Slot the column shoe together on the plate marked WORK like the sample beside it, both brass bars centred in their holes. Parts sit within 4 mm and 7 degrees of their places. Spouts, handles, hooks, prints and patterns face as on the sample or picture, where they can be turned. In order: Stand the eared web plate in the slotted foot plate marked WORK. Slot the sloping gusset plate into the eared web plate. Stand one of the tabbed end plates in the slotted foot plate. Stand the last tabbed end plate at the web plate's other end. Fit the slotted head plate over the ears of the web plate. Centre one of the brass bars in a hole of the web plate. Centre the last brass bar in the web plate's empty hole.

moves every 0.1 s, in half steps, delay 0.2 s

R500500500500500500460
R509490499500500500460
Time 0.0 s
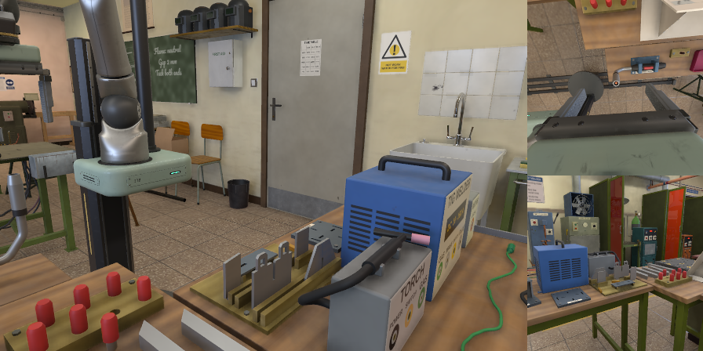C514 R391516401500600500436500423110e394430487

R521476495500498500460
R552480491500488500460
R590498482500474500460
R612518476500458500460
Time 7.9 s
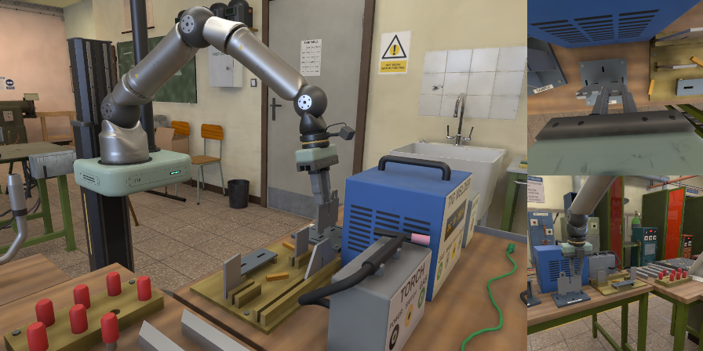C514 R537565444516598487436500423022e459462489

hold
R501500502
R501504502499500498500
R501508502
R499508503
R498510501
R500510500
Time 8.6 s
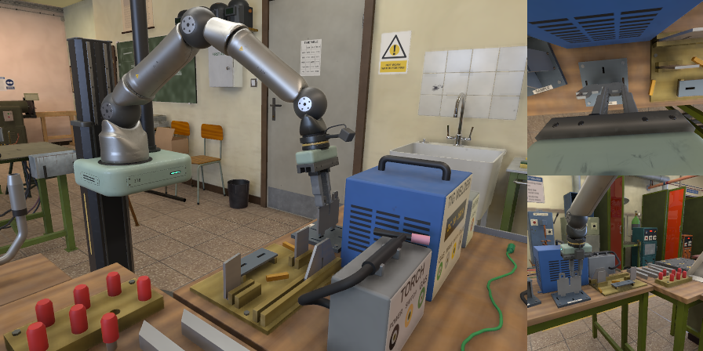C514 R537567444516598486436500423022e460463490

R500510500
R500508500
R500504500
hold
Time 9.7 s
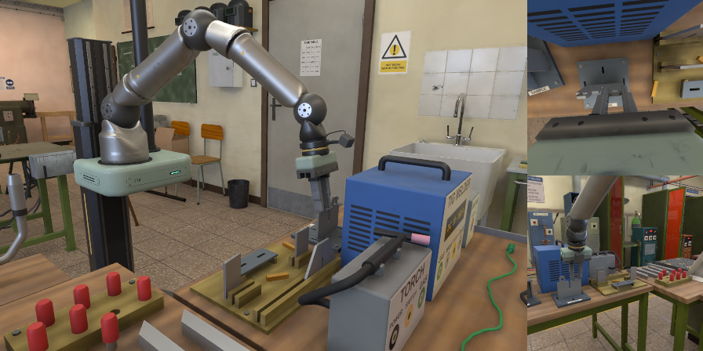C514 R537569444516598486436499423033e461464490

R498450489502496499500
R495448475501486502500
R489458449502464503500
R484476431503440505500
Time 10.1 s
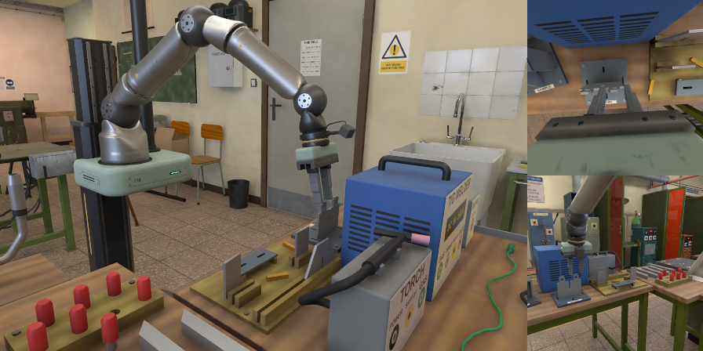C514 R537561443516598487438500422033e457460488

R482492425502430506500
R484496431498426508500
R485500435497424509500
R482502432497424509500
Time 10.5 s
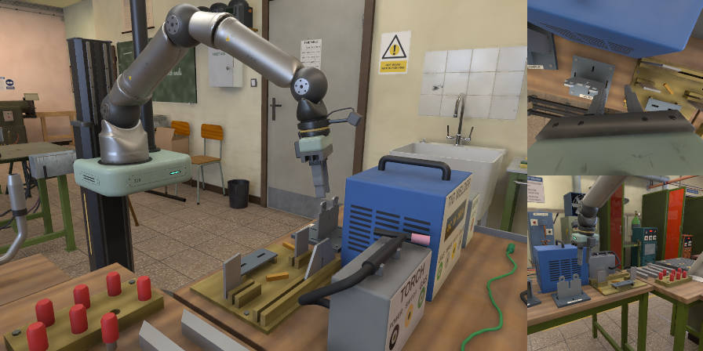C514 R533556428516599495478499402033e452467474

R482500432494426509500
R482500432491426508500
R482504428490424510500
R482510425488428508500
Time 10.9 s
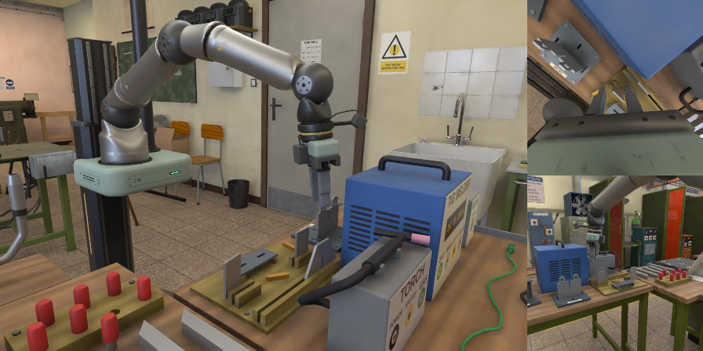C514 R530556413510600499535496406033e452479464

R484524431492446506500
R488534443495466503500
R495532467497484502500
R498518489
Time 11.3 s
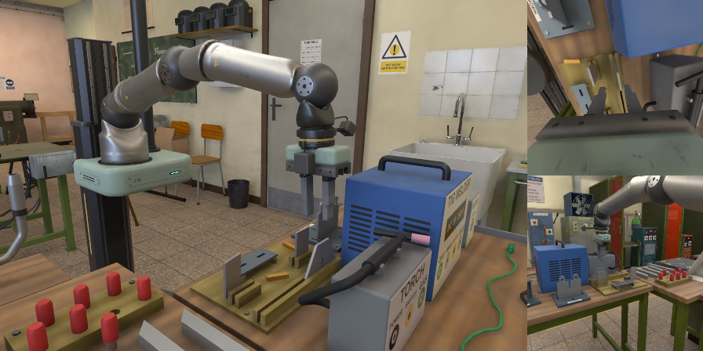C514 R526560398506600497573494432033e455497458

R502506499
hold
hold
hold
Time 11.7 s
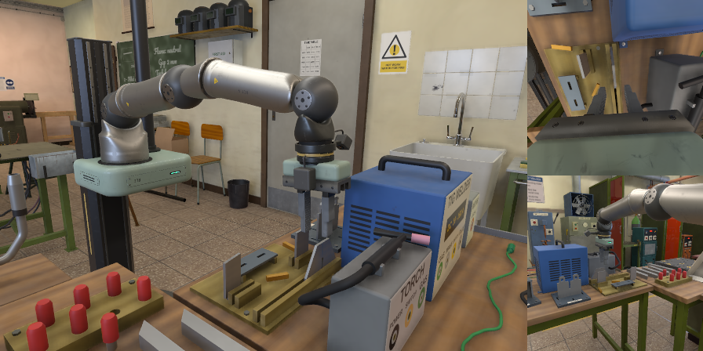C514 R525563395505600496576493436033e455500458

hold
hold
hold
R500518500500498500492
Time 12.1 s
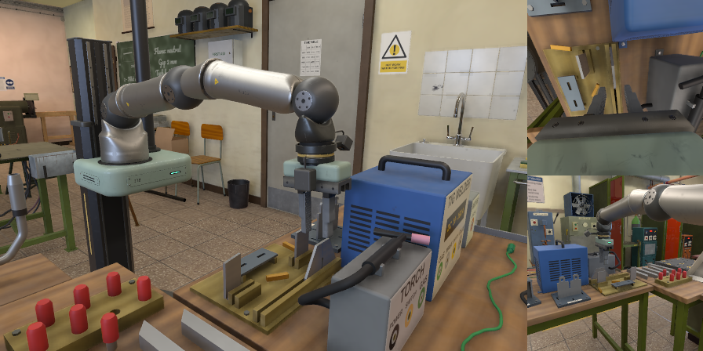C514 R526564395505600496576493435033e455500458

R498536501
R500542500
R500536500
R501528502
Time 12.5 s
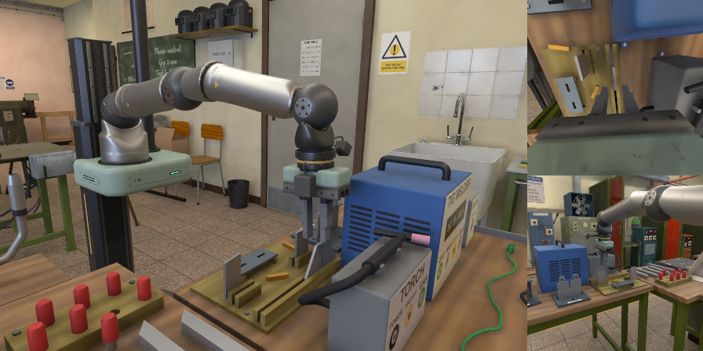C514 R525568395505600496577493436025e455502457

R500516500
hold
hold
R500500500
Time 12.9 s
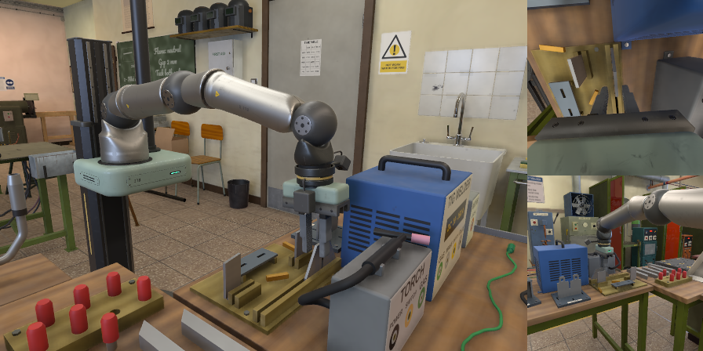C514 R525574395505600496577493436025e455503457

hold
hold
R500500500500500500475
hold
hold
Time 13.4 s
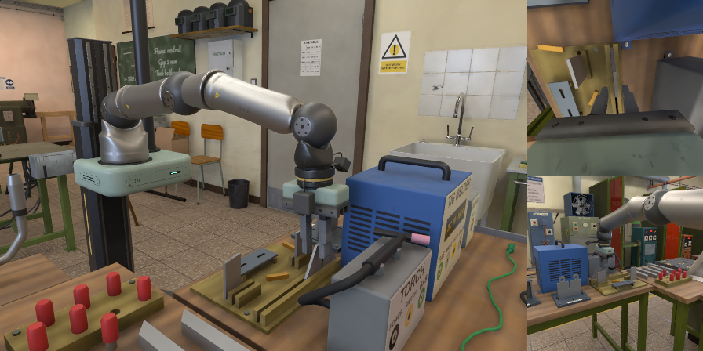C514 R526574395505600496577493436022e455503457

hold
hold
R502494499
R502488499
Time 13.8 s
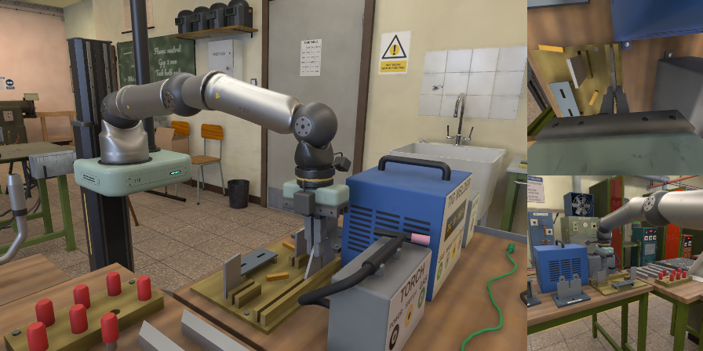C514 R525574395505600496576494436004e455504457

R502480499
R502470499
R502464499
R502476499
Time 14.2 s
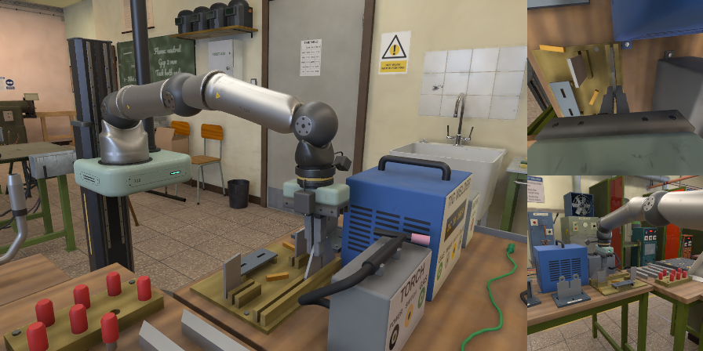C514 R525572395504600496576494436004e455504457

R502478499
R502476499
R498468501
R497448502500504500500
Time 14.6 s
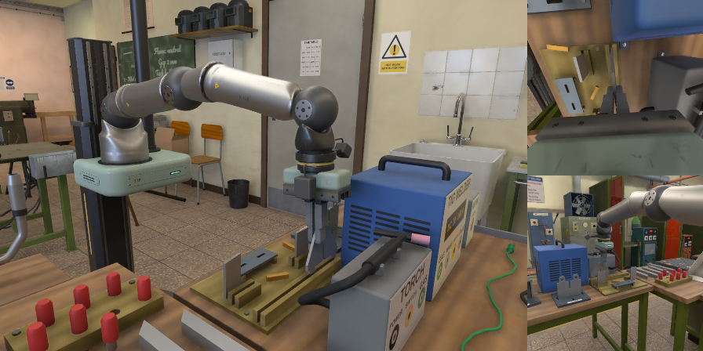C514 R526567395505600495577493436004e455501458

R485420510502518499500
R474410523503530498500
R460432537504542499500
R449466549504548499500
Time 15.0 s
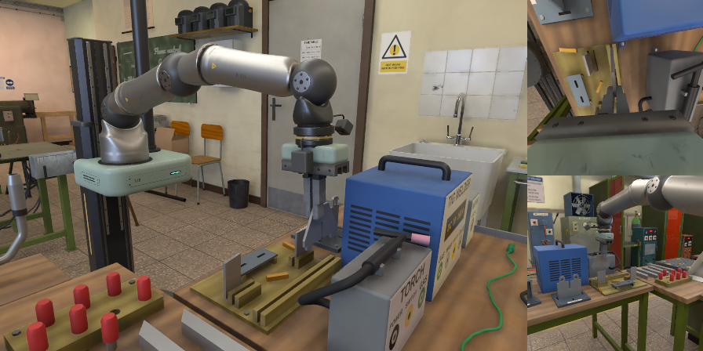C514 R523551398505600496568493427004e451486459

R452484564504556499500
R472490587506566501500
R507496602507572503500
R537496600506574501500
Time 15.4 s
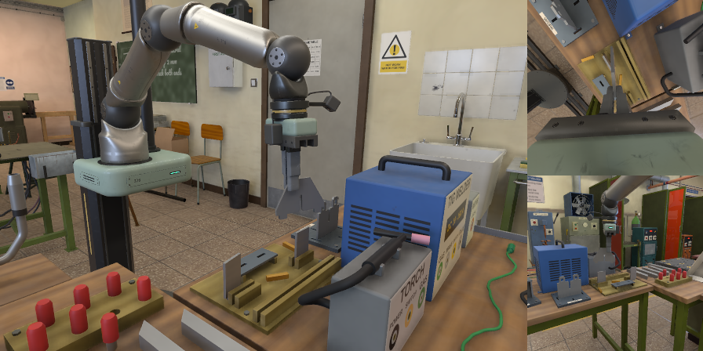C514 R514546409505600496537495407004e443467464

R556494595506576501500
R564496594504576502500
R567500595504574502500
R568506596503568501500
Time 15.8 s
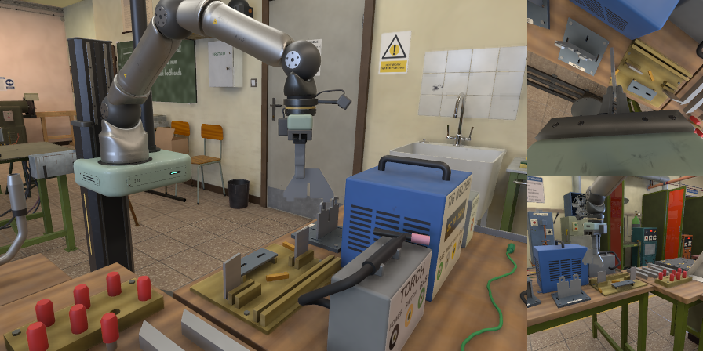C514 R522546431502600499481499402004e447459477

R559522586503554501500
R542546561502534499500
R523554533500518500500
R510540515
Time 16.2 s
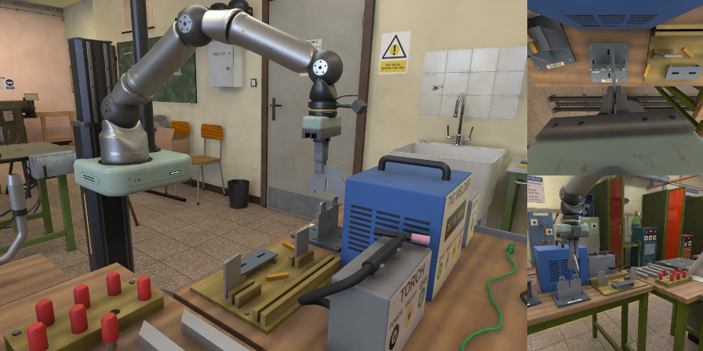C514 R537551451500600500438500421004e459463489

R503518505
R499506498
hold
hold
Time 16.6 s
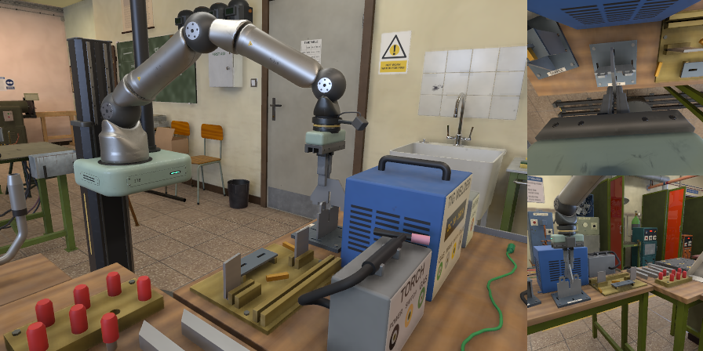C514 R538557453500600500436500423004e462465490

R499516498
R499532498
R499542498500502500500
R500542500
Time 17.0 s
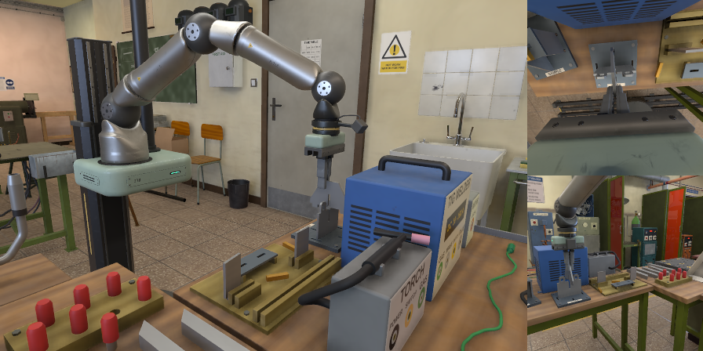C514 R538560453500600500436500423004e462466489

R498538501
R500530500
R500528500
R500532500
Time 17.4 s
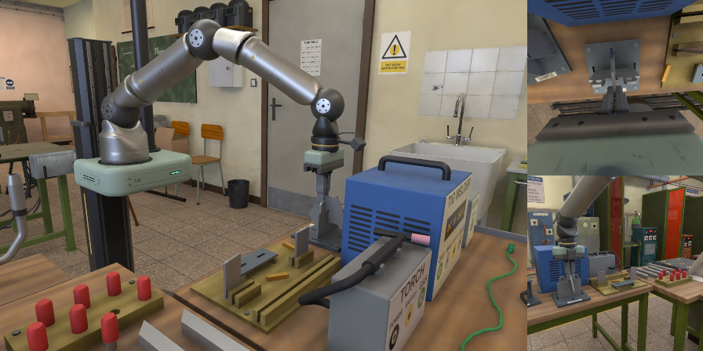C514 R538568453500600500435500424004e464470488

R500528500
R500520500
R499516498
hold
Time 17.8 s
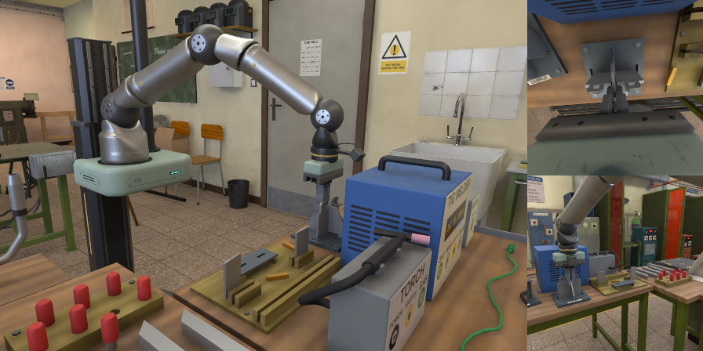C514 R538575453500600500435500424004e466474487

hold
R499502498498500501521
R499498498
R500482500
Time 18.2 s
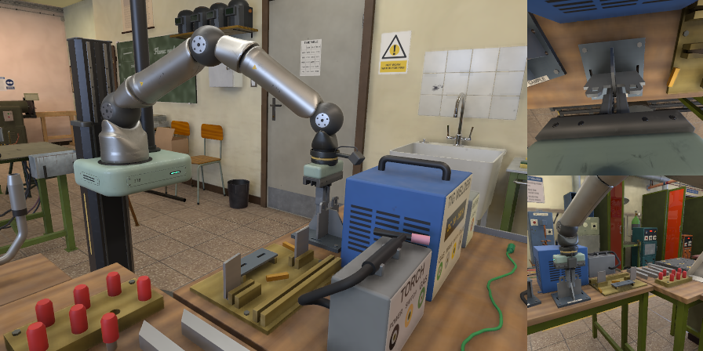C514 R538576453500600500435500424004e466474487

R500464500
R490456492500494500500
R475458481500486500500
R459468468502464499500
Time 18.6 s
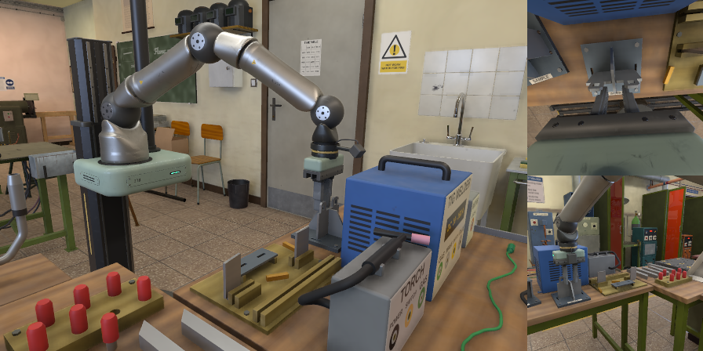C514 R537571453500600500436500423025e465472488

R449482455502442499500
R454490444500430500500
R467492445500426500500
R476496444500426500500
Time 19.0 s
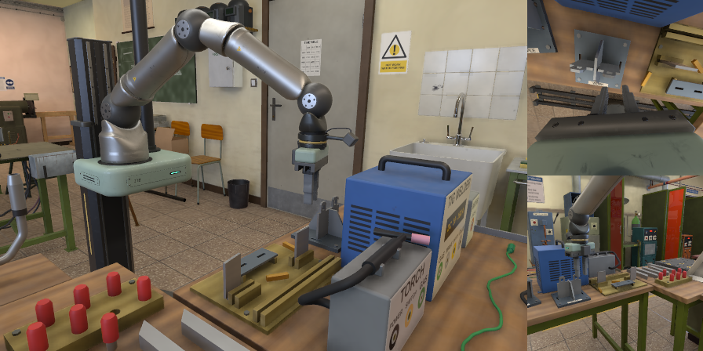C514 R527564443500600500471500404025e456465481

R478496440500426500500
R483494439500426500500
R484494438500426500500
R485494435500426500500
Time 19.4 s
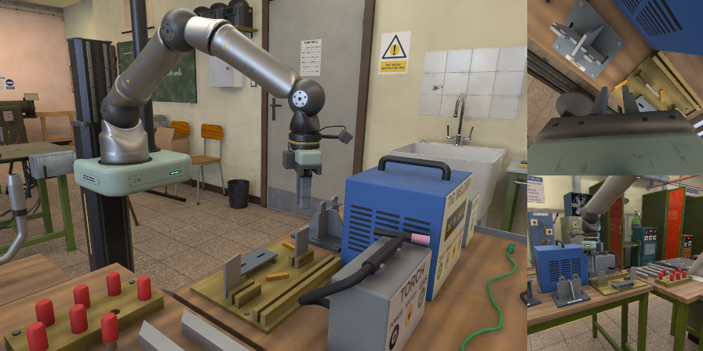C514 R523563432500600500520500402025e452466473

R485496433500428500500
R484504431500444500500
R485510435499462498500
R491514458499480498500
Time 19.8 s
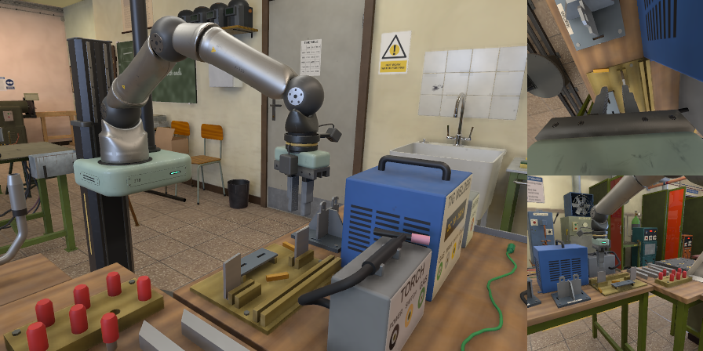C514 R519562417500600501568501426025e448473464

R497514485
hold
hold
hold
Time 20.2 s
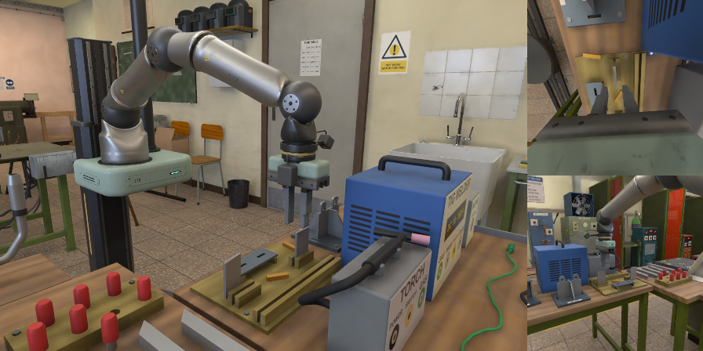C514 R518565410500600500577500436025e447479459

R500500500
R500510500
R500530500
R500544500
R500548500
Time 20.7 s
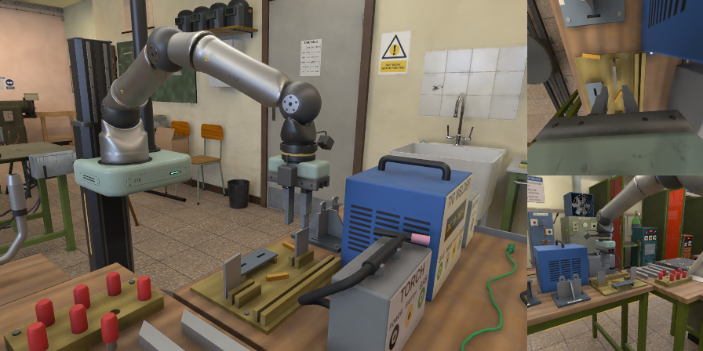C514 R518567410500600500576500436025e447480459

R500540500
R500524500
R500512500
hold
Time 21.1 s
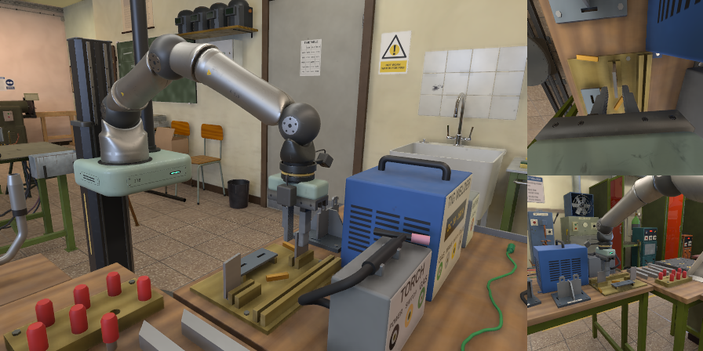C514 R518575410500600500576500436025e448484458

hold
hold
R500500500500500500475
hold
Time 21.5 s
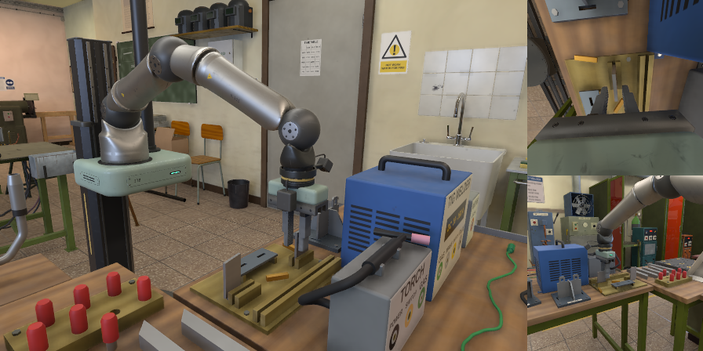C514 R518577410500600500576500436025e449484458

hold
hold
R498490501
R498470501
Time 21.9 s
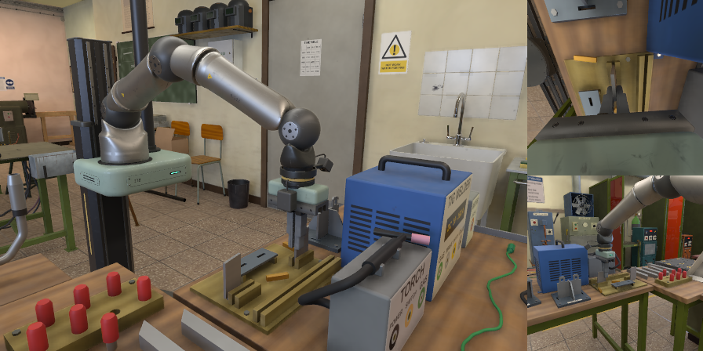C514 R518577409501600500576499436004e449484458

R499444503501502502500
R503422508501506502500
R513406525500518500500
R524400546500534500500
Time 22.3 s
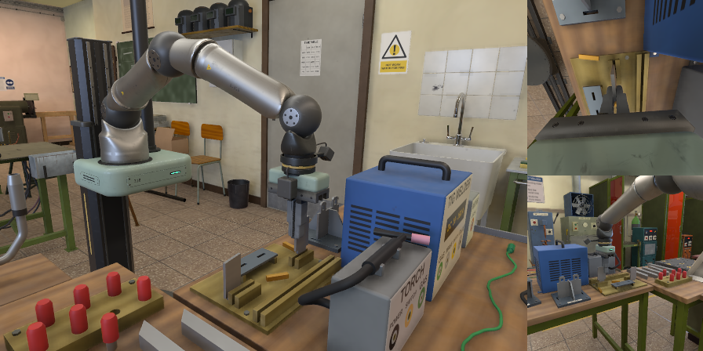C514 R518569410500600500576501435004e448482459

R539410568500548500500
R549428585500562500500
R555448598500572500500
R558464603500574500500
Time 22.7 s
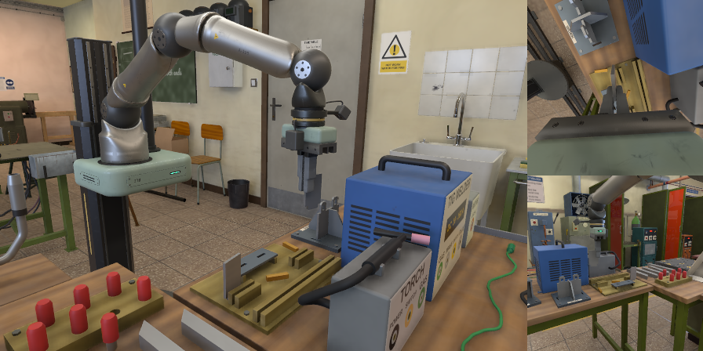C514 R526547424500600500547500412004e450468470

R560478605500574500500
R561490606500574500500
R557514604502574499500
R551546596502572499500
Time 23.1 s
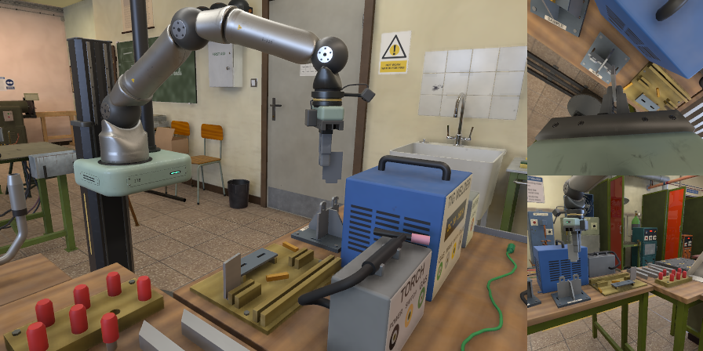C514 R537542444500600499500499400004e456465481

R538576573500566500500
R522602546500558500500
R506608520502544499500
R496598501502526499500
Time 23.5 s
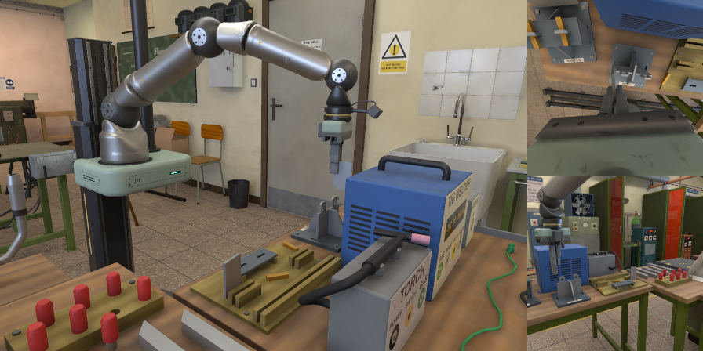C514 R547557464500600500446500416004e466470493

R493572493500512500500
R494540495
R498516497
hold
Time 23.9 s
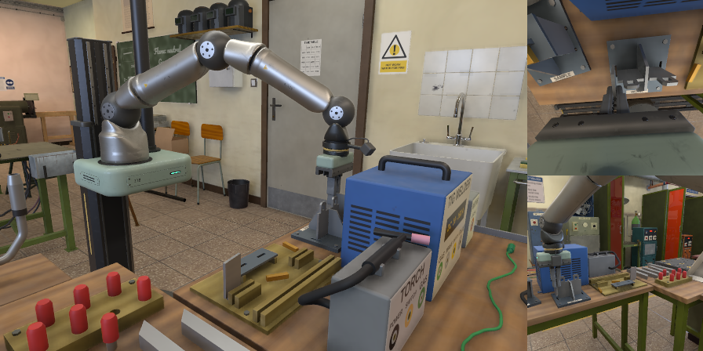C514 R546574464500600500436500424004e469477492

hold
hold
hold
hold
R500502500
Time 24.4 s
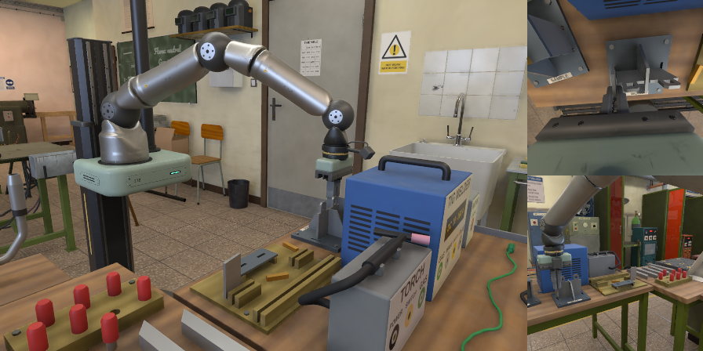C514 R546574463500600500436500423004e470477492

R499506498
R499508498
R499510498
R499510498499500498500
R500510500
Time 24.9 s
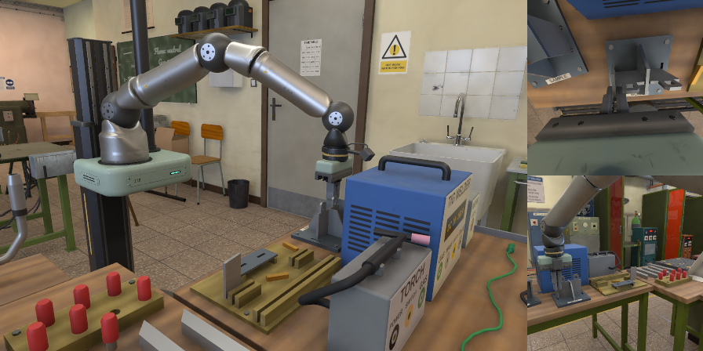C514 R546576463500600500436500423004e470477491

R500510500
R500514500
R500516500
R502500499
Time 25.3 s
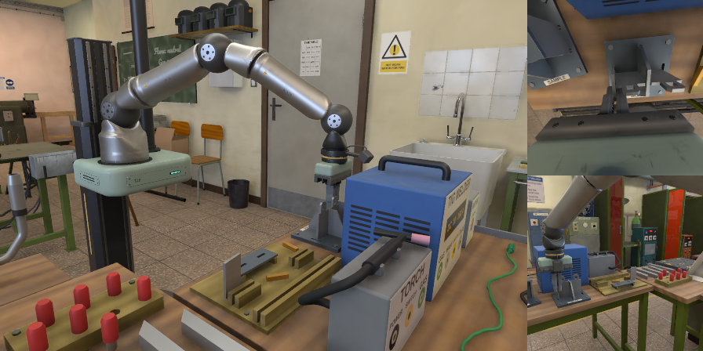C514 R546577463501600499436500423004e470478492

hold
hold
R500502500
hold
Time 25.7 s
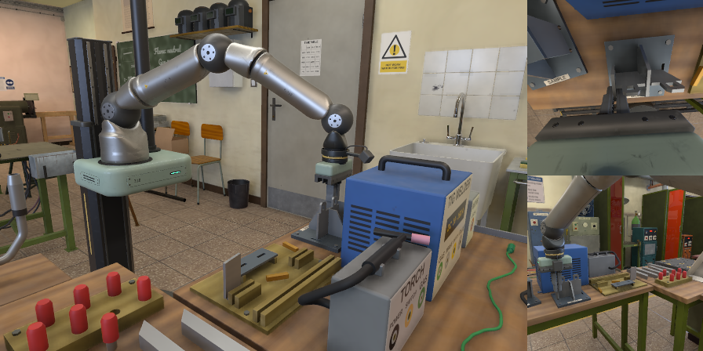C514 R546577463500600500436500423004e470478491

hold
R500492500
R501484502
R501484502
hold
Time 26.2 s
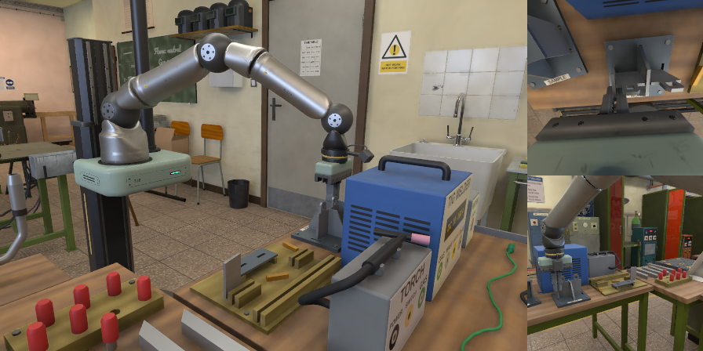C514 R546575463500600500436500423004e470477492

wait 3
R500502500
R500506500
R499508498
R499508498
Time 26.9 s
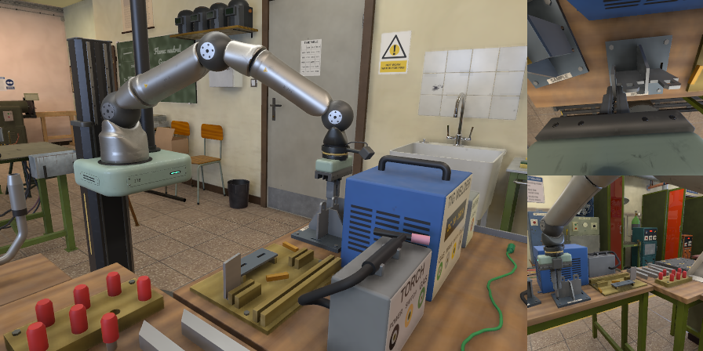C514 R546575463500600500436500423004e469477492

R500510500
R500510500
R500510500
R500514500
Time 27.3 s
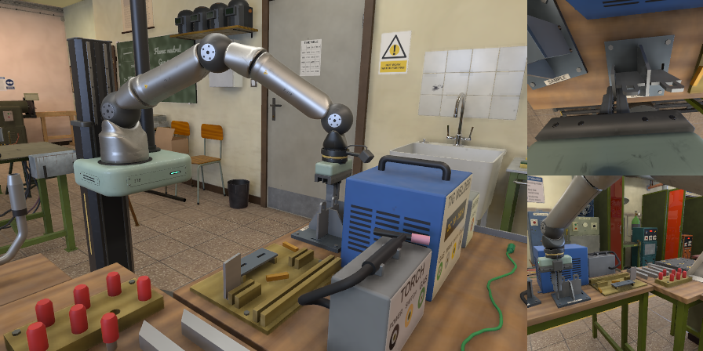C514 R546577463500600500436500423004e470478492

R500516500
R502500499500500500500
hold
hold
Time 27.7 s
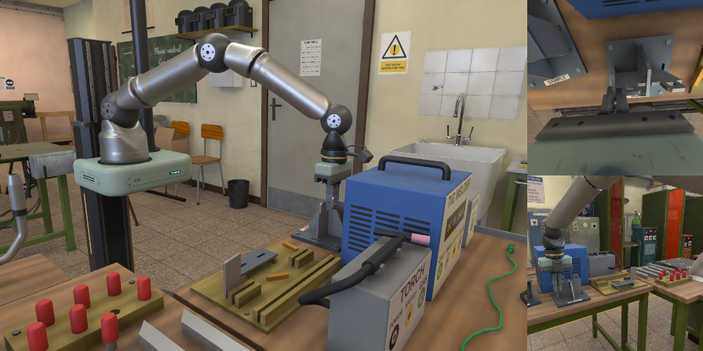C514 R546577463501600499436500423004e470477492

R500502500500500500500
hold
hold
R501492502
R502484503
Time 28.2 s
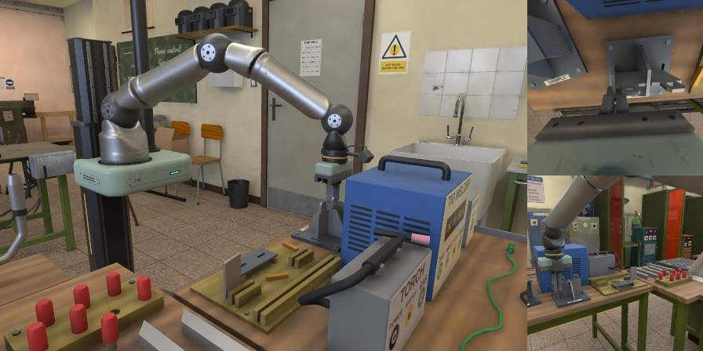C514 R546577463500600500436500423004e470478492

R501484502
hold
hold
hold
